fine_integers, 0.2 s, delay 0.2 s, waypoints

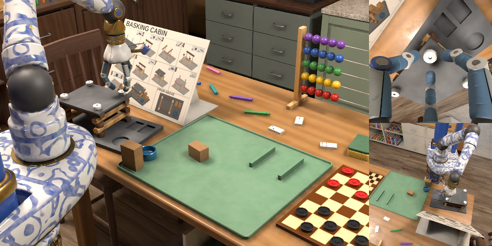R 511 36 152, 0 0 -100, -100 2 0, 38, tips 0 -27 146, 24 14 147, -23 14 146. Base. Camera -786 -801 840, 79 37 -48, 41 -91 -4
51139,3570,15184,-21963,22424,-36,3807,0,-2715,14622,2352,1357,14659,-2313,1353,14647,0,0,0

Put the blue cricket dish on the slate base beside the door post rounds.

47359,-300,16110,-22032,22414,17,6757,0,-4215,14622,3652,2057,14659,-3613,2053,14647,-6,-17,-12
